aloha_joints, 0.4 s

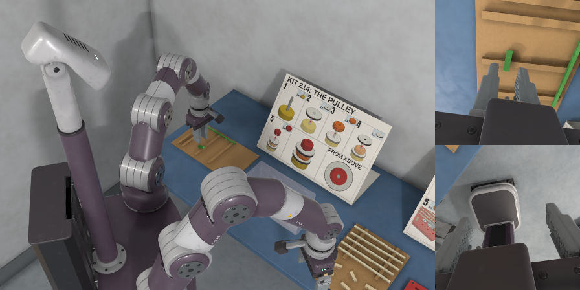R joints -3 21 0 112 0 46 3, 428 -168 233, 0 0 -100, 0 -100 0, 94. L joints 58 36 30 79 0 35 63, 293 555 70, -1 -1 -100, 86 51 -1, 23. Torso joints 712. Base. Camera 60 -737 1319, 16 69 -70, 97 -23 0
[1.006, 0.625, 0.528, 1.382, 0.000, 0.617, 1.104, 0.25, -0.053, 0.366, 0.007, 1.959, -0.001, 0.810, 0.053, 1.00, 0.712, 0.000, 0.000, 0.000]

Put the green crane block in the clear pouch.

[1.002, 0.662, 0.538, 1.363, -0.001, 0.590, 1.096, 0.25, -0.054, 0.367, 0.007, 1.957, -0.001, 0.811, 0.055, 1.00, 0.712, 0.000, 0.000, 0.000]
